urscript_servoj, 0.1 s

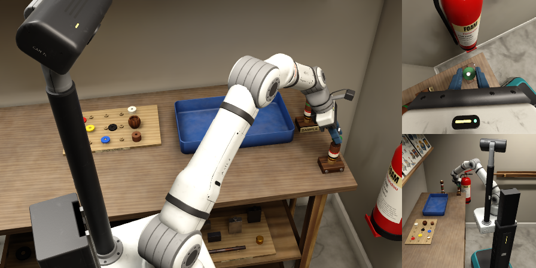R joints -32 46 80 -37 48 -90, 690 273 141, 40 -28 -87, -56 -83 0, 30. Torso joints 551. Base. Camera -71 -582 1138, 25 69 -68, 93 -36 -2
servoj([-0.5545, 0.8012, 1.3963, -0.6477, 0.8343, -1.5728])
rq_move(184)
set_torso([0.551])
set_base([0.000, 0.000, 0.0000])

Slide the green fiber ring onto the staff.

servoj([-0.5540, 0.8249, 1.4044, -0.6652, 0.8064, -1.5468])
rq_move(255)
set_base([0.000, 0.000, 0.0001])
